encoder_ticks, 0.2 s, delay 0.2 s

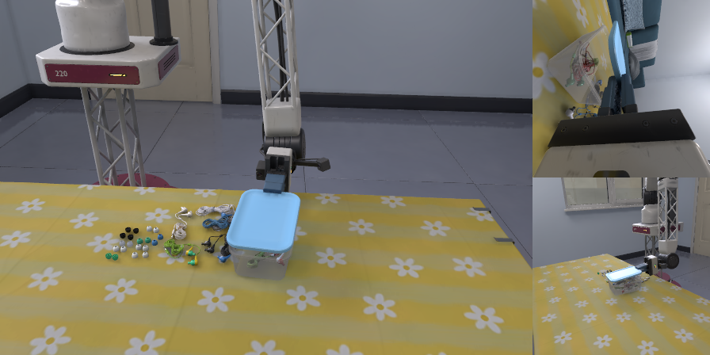R joints -59 36 52 84 67 -82 83, 555 550 99, 99 -13 -9, 9 -2 100, 6. Camera 1315 559 558, -87 -3 -49, -4 100 2
1380,2458,2642,3003,2810,1118,2992,6

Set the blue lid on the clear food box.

1378,2476,2645,2990,2806,1120,3001,16
